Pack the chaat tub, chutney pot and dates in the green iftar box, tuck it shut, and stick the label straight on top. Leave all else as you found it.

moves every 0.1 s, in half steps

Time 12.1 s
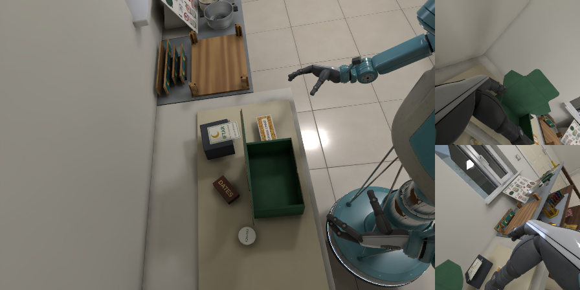C559 R547713432415509447449514585096t515488623i521606624m504606625e656665427 L557693310460509591588476541096t515512623i521394624m504394625e670690271

hold
R496500498
R485504491504498495500
R467508478511492491500
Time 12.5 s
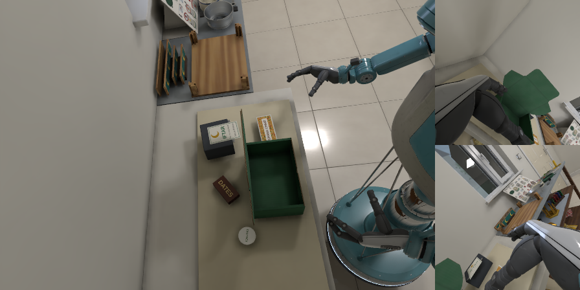C559 R545714431416512447448513585096t515488623i521606624m504606625e655665426 L557693310460509591588476541096t515512623i521394624m504394625e670690271

R447512460517486485500e470518512
R431514441522478482500e457524515
R423514425526470477500e449530513
R422506412533462477500e444532511
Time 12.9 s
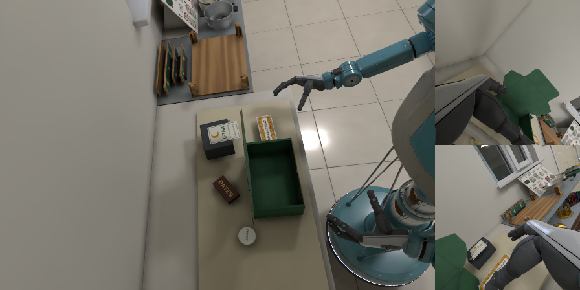C559 R531717417429532437435508576096t515488623i521606624m504606625e647671428 L557693310460509591588476541096t515512623i521394624m504394625e670689271

R432498401537454477500e437530513
R445490395540446480500e436526511
R461482402538444486500e436522511
R477478413537444491500e441516511
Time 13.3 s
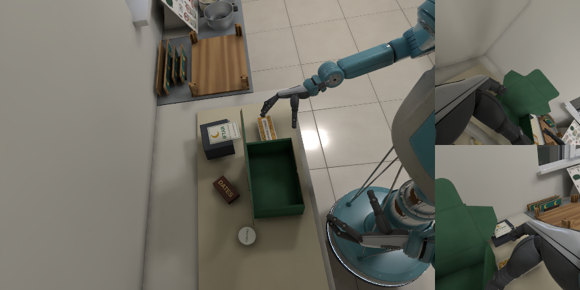C559 R522716396461558428412499548096t515488623i521606624m504606625e634676430 L557693310460509591588476541096t515512623i521394624m504394625e670690271

R490480426532450494500e450512510
R497482445524458497500e460508508
R502486466516472499500e474504507
R502492485509486499500e486500504
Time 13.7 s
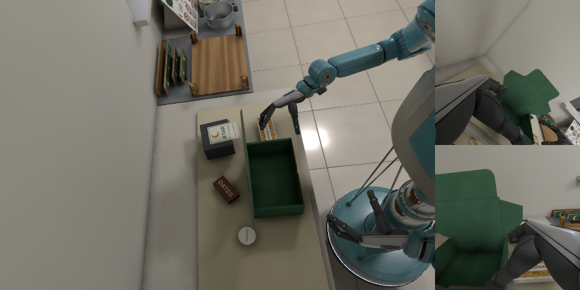C559 R522713386480570431403495523096t515488623i521606624m504606625e626678432 L557693310460509591588476541096t515512623i521394624m504394625e670690271

Re494500501
hold
hold
R494504506507492496500t500502500i500499500m500499500
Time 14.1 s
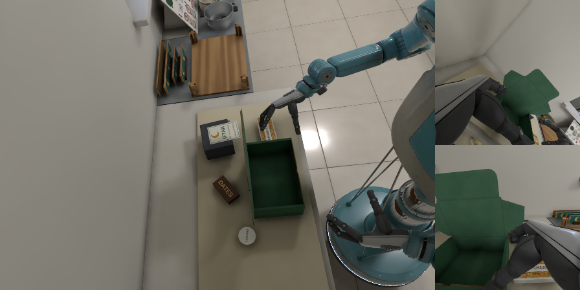C559 R522713386481570431403496522096t515488623i521606624m504606625e625678432 L557693310460509591588476541096t515512623i521394624m504394625e670690271

R488506512514486492500t500509503i500494502m500497501
R483510518518482487500t500504501i500496501m500495500
R481514523518480484500t500509502i500493502m500498500
R478516530518480487500t500518502i500488502m500495500
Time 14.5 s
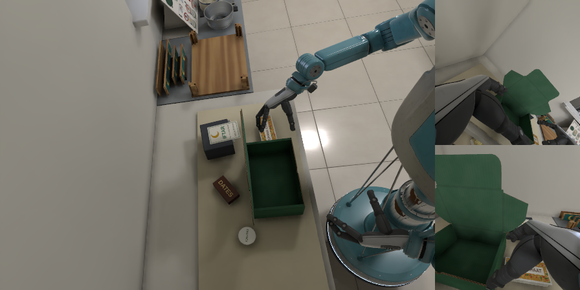C559 R519716390497580439400503508088t515497625i521596627m504602626e615674440 L557693310460509591588476541096t515512623i521394624m504394625e670690271

R477520535517482490500t500503500i500501499m500497500
R476524538515484493500i500506498m500496500
R476530541514484496500t500495498i500506497m500496499
R475538544512482500500i500500498m500496500
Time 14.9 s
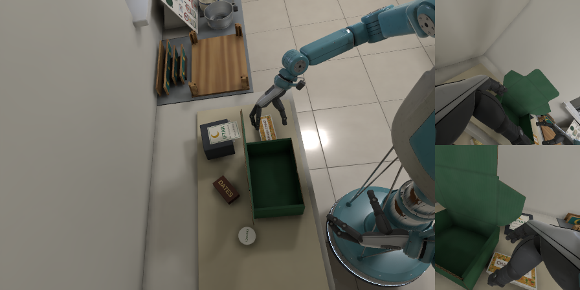C559 R514721399508585448400507497081t515499625i521595627m504597625e604669445 L557693310460509591588476541096t515512623i521394624m504394625e670690271

R480544543509482504500t500502499m500495500
R487546532507486503500t500508501i500501500m500496500
R493540516504490502500t500501500i500501499m500498500
R498524504t500499500i500499499
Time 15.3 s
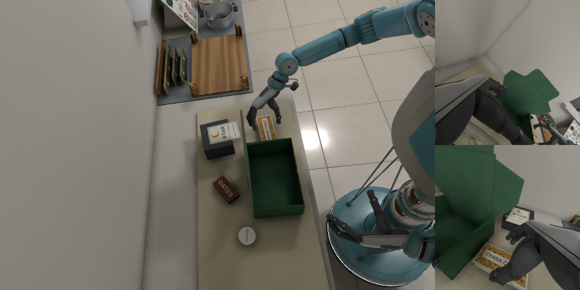C559 R512730404511587452401506487075t515504625i521594626m504593625e599669445 L557693310460509591588476541096t515512623i521394624m504394625e670690271

hold
hold
hold
R499516503
R499532503502498499500t500501500i500499500m500498500
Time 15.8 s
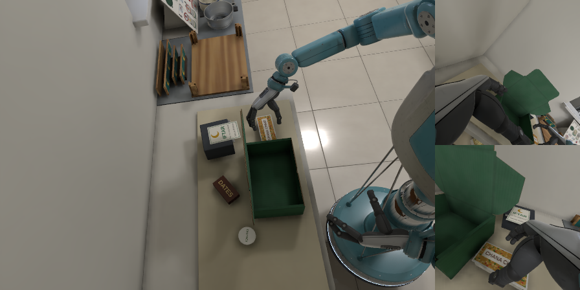C559 R512732405511587453401505487077t515501624i521592625m504593625e599670444 L557693310460509591588476541096t515512623i521394624m504394625e670690271

R501538502t500504500i500496500
R500536500t500502500i500498500m500498500
R500534500t500503500i500497500
R500530500t499500500i500500501m500498500
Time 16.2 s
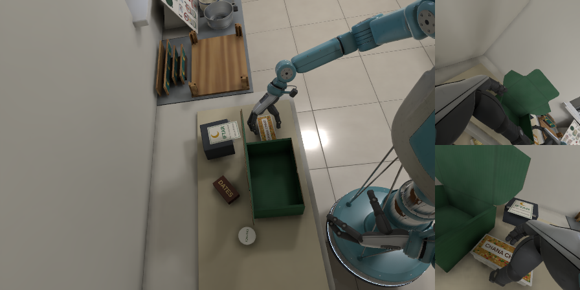C559 R512739405512588453401506486072t515504624i521590625m504591625e597673440 L557693310460509591588476541096t515512623i521394624m504394625e670690271

R500520500t499500500
Rt500499500i500501500m500499500
hold
Rt500503500i500499500m500497500
Rt500505500i500495500m500495500
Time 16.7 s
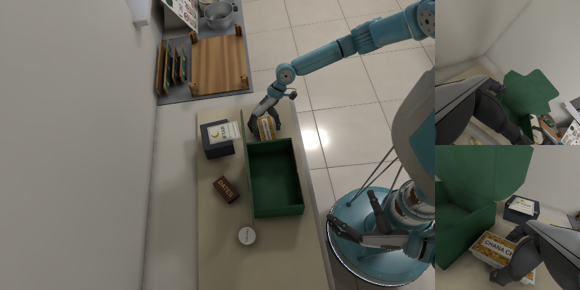C559 R512742405512588453401506486071t515504624i521590625m504589625e597674439 L557693310460509591588476541096t515512623i521394624m504394625e670690271

Rm500495500
Rt500505500m500495500
Rt500504500i500496500m500495500
Rt500504500i500495500m500495500
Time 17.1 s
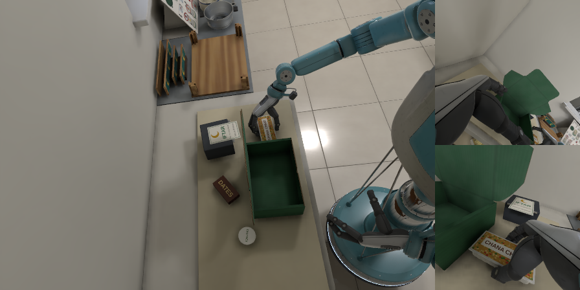C559 R512742405512588453401506486059t515510624i521584625m504583625e597674439 L557693310460509591588476541096t515512623i521394624m504394625e670690271

Rt500504500m500495500
Rt500504500i500495500m500499500
Rt500499500i500495500m500501500
Rt501500500i501500500m500499500
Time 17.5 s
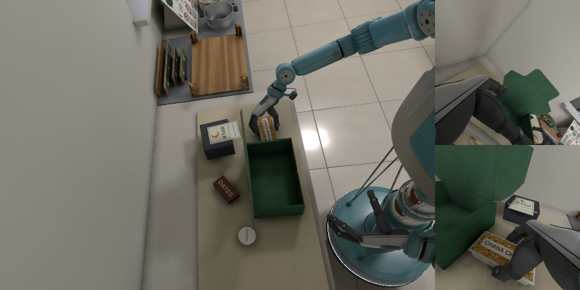C559 R512742405512588453401506486054t515511624i521579626m504581625e597674439 L557693310460509591588476541096t515512623i521394624m504394625e670690271

Rt500505500i500498500m500497500
Rt501510499i500496499m500496499
Rt501512499i500494499m500496499
hold
Rt500511499i500493499m500495499
hold
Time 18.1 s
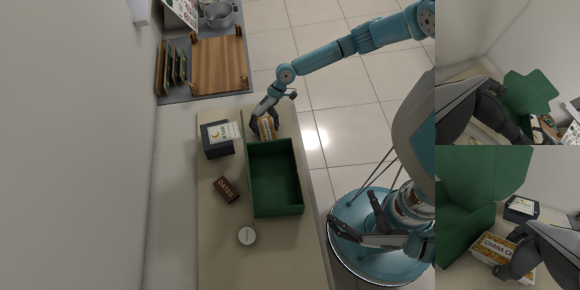C559 R512742405512588453401506486051t515513624i521579625m504580625e597674439 L557693310460509591588476541096t515512623i521394624m504394625e670690271

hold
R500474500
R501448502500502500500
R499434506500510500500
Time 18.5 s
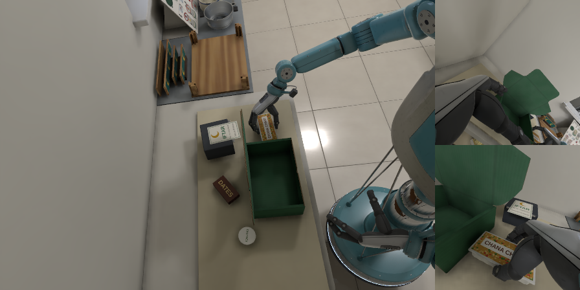C559 R512737405511588453401506487051t515513624i521579625m504579625e598672442 L557693310460509591588476541096t515512623i521394624m504394625e670690271

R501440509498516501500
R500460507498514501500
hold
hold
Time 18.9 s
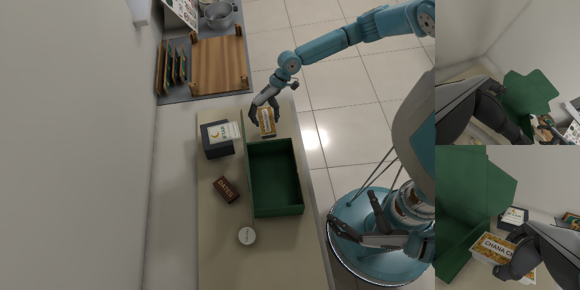C559 R512728406507587452400505496051t515513624i521579625m504579625e601668445 L557693310460509591588476541096t515512623i521394624m504394625e670690271

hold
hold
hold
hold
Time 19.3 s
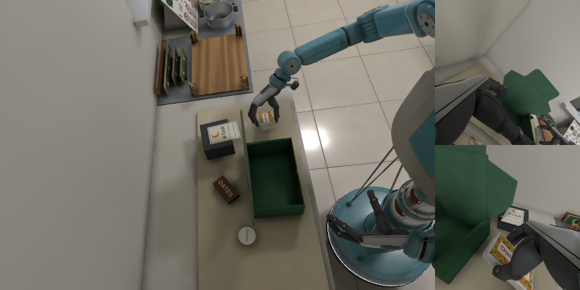C559 R512728406507587452400505495051t515513624i521579625m504579625e601668445 L557693310460509591588476541096t515512623i521394624m504394625e670690271

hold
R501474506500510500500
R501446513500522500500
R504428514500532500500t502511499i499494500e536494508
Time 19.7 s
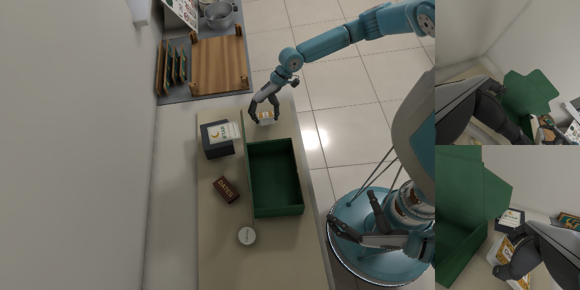C559 R512723407503588452400505503051t515513624i521578625m504579625e603667447 L557693310460509591588476541096t515512623i521394624m504394625e670690271

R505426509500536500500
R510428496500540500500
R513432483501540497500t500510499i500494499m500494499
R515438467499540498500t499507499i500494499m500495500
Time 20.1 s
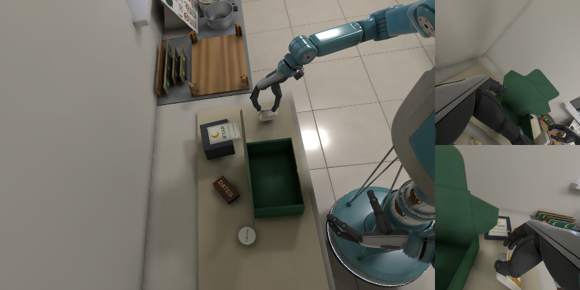C559 R513708407491588453405506529035t517523623i520572625m504575624e611670445 L557693310460509591588476541096t515512623i521394624m504394625e670690271

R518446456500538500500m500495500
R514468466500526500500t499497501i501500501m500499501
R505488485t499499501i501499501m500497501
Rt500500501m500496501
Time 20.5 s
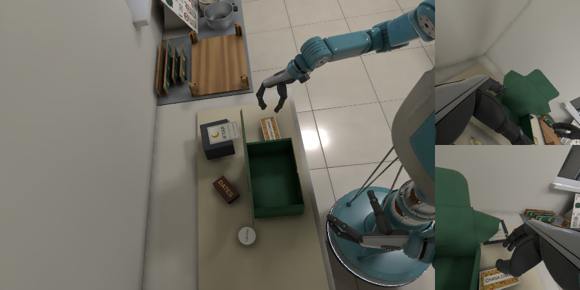C559 R515701401482588455412506547031t515525624i521570625m504571625e612676438 L557693310460509591588476541096t515512623i521394624m504394625e670690271

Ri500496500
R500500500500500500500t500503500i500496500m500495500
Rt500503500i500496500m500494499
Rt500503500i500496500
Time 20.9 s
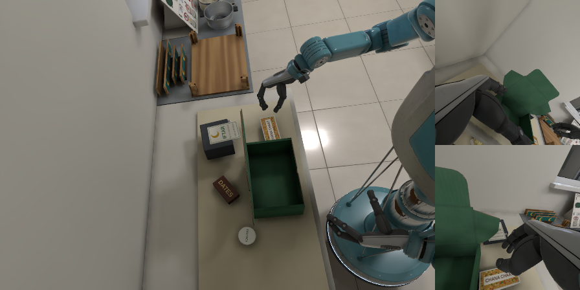C559 R515701401482588455412506547022t515528624i521565625m504565625e612676438 L557693310460509591588476541096t515512623i521394624m504394625e670690271

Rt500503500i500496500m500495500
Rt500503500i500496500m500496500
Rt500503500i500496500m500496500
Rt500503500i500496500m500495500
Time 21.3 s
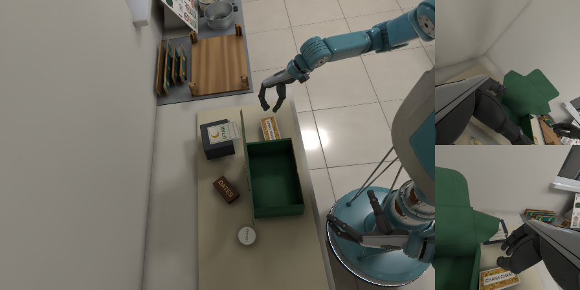C559 R515701401482588455412506547013t516531624i521560625m504559625e612676438 L557693310460509591588476541096t515512623i521394624m504394625e670690271

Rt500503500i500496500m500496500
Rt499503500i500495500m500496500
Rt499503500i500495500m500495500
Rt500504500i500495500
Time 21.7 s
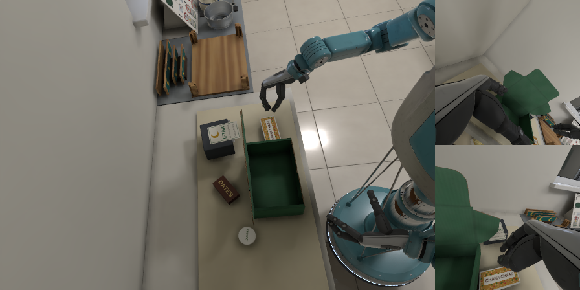C559 R515701401482588455412506547004t515535624i521555625m504554625e612676438 L557693310460509591588476541096t515512623i521394624m504394625e670690271

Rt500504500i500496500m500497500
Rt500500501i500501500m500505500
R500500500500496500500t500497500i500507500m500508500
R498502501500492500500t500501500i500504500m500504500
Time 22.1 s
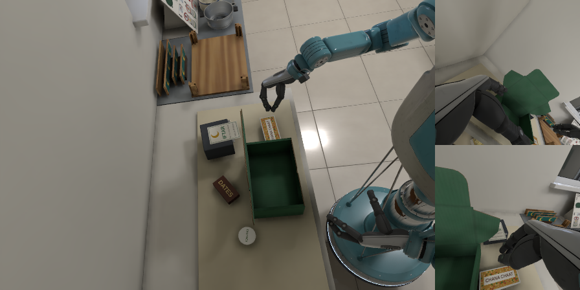C559 R515701401482588455411506546003t515536625i521554625m504556625e612675439 L557693310460509591588476541096t515512623i521394624m504394625e670690271

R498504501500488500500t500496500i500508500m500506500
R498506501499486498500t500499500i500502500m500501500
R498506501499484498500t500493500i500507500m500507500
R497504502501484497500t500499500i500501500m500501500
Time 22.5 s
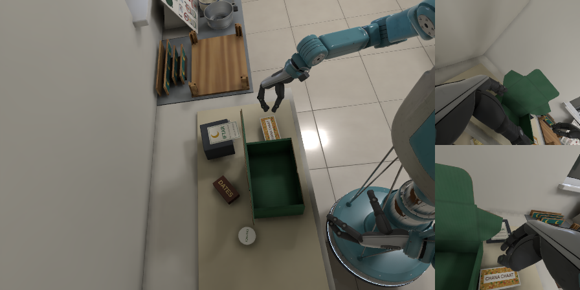C559 R515702401487588453407506537011t515534624i521560625m504560625e611673442 L557693310460509591588476541096t515512623i521394624m504394625e670690271

R498506501501484497500t500494500i500506500m500506500
R497506499498484497500t500499500i500501500m500501500
R498508501498484497500t500493500i500506500m500506500
R497508502499484498500t500499500i500501500m500501500
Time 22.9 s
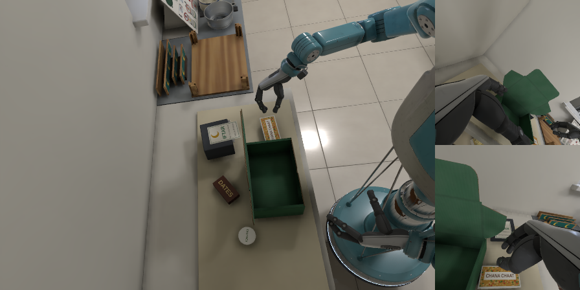C559 R515703401495588452404509526020t515529624i521564625m504565625e608669445 L557693310460509591588476541096t515512623i521394624m504394625e670690271

R498512501501484497500t500494500i500506500m500506500
R498516501500484500500t500499500i500501500m500501500
R499520503500484500500t500494500i500506500m500506500
R499524503500484500500t500499500i500501500m500501500
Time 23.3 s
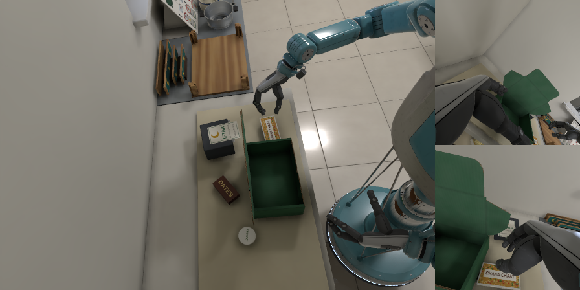C559 R515706401501588452402509515029t515525624i521569625m504569625e606667447 L557693310460509591588476541096t515512623i521394624m504394625e670690271

R499530503501486502500t500494500i500506500m500506500
R499534503501486502500t500499500i500501500m500501500
R502540503501484502500t500494500i500506500m500506500
R502542503499484503500t500499500i500501500m500501500
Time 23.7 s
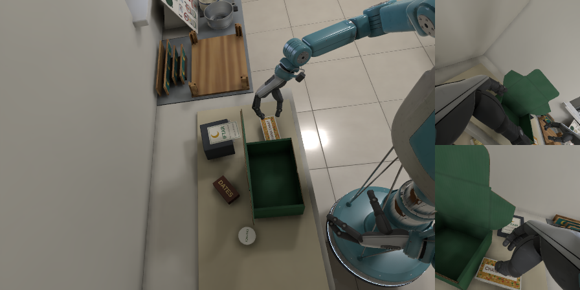C559 R515713402506588453400509504037t515521624i521573626m504573625e605666448 L557693310460509591588476541096t515512623i521394624m504394625e670690271

R501544502499484503500t500493500i500506500m500505500
R499544503501484502500t501499500i499500500m500501500
R499542503502486503500t501494500i500506500m500506500
R501540502501486502500t500499500i500501500m500501500
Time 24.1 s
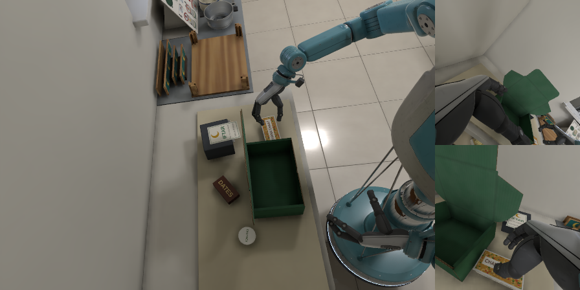C559 R515722403510588454401507492045t515517624i521577626m504577625e603667447 L557693310460509591588476541096t515512623i521394624m504394625e670690271

R500536500501488502500t500494500i500506500m500506500
R500530500500490500500t500499500i500501500m500501500
R500524500500494500500t500494500i500506500m500506500
R500518500t500489500i500510500m500509500
